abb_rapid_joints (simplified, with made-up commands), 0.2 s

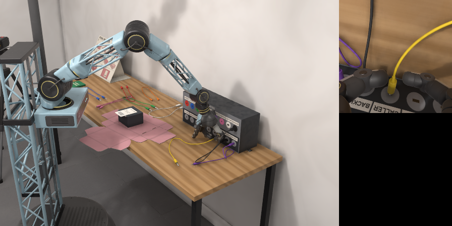R joints 11 54 19 92 -35 22 -103, 873 36 42, 31 4 -95, -65 74 -17, 21, tips 0 -23 158, 30 122 160, 0 21 160, -30 124 157. Torso joints 537. Base. Camera 612 -1929 1112, 1 91 -42, 100 -1 0
MoveAbsJ [11.4,53.7,19.3,91.7,-35.2,21.5,-103.1], v10, fine, tool0;
g_MoveTo 20.7;
Set_thumb [0.0,-23.1,157.9];
Set_index [30.3,121.7,159.7];
Set_middle [0.0,20.9,160.2];
Set_ring [-30.3,124.5,156.8];
Set_torso [536.9];
Set_base [0.0,0.0,0.0];

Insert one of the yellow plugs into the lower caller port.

MoveAbsJ [11.2,54.1,19.2,91.2,-35.3,21.5,-103.1], v10, fine, tool0;
g_MoveTo 21.0;
Set_thumb [0.0,-23.0,158.0];
Set_index [30.3,125.5,156.0];
Set_middle [0.0,20.9,159.5];
Set_ring [-30.3,124.2,156.9];
